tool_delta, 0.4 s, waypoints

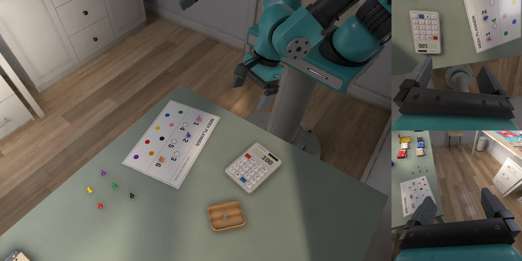R -86 414 884, -77 34 -54, -62 -20 76, 94. L 131 526 537, -26 95 -17, -55 0 84, 94. Camera 710, -3 79 62, 100 4 0

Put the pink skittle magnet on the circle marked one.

R500500500 L497490492501498498500
